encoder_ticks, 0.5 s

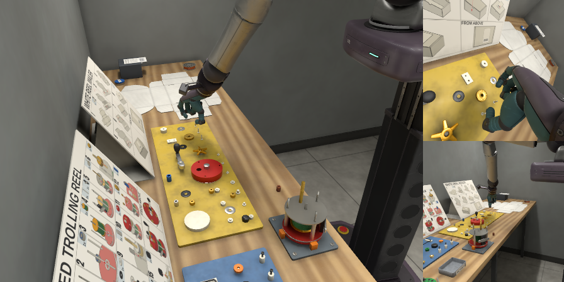R joints -13 83 -39 88 -44 -7 112, 565 -214 82, -1 0 -100, 56 -83 -1, 28, tips 16 17 107, 16 77 108, 6 44 74, -10 40 66, -22 39 59. Torso joints 882. Base. Camera 629 773 614, -11 -84 -53, -99 15 -3
1904,2994,1604,3054,1553,1967,3328,28,16,17,107,16,77,108,6,44,74,-10,40,66,-22,39,59,882,0,0,2048

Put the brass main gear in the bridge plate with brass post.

1948,3050,1608,2977,1537,1971,3350,28,16,17,106,16,77,108,6,44,74,-10,40,66,-21,39,59,879,0,0,2048
